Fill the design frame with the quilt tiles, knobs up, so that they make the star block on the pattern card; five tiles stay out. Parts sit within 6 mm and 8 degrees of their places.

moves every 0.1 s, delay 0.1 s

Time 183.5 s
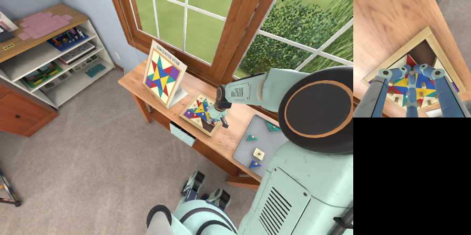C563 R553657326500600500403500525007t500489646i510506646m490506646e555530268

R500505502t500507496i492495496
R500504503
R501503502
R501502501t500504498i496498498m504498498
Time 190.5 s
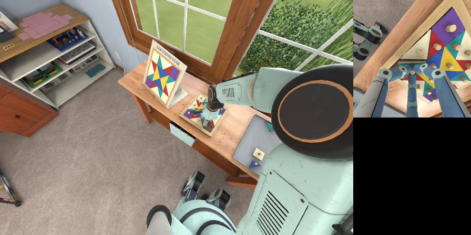C563 R544655324500600499536501593008t500489646i510506646m490506646e550529267

hold
hold
hold
R500500500500501500500
R500501501500503500500
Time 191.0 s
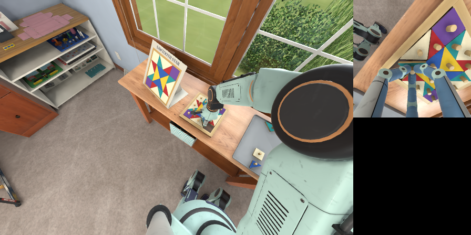C563 R543656324500600500537500593008t500489646i510506646m490506646e550528267

R500503501500504500500
R500505500
R500506500
R499505501
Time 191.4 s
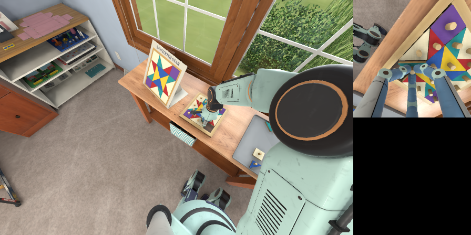C563 R543657325500600500540500591008t500489646i510506646m490506646e550530268

R499504502
R499504502
R499503502t500503499i496497498m504498498
Rt500501500i499500500m501500500
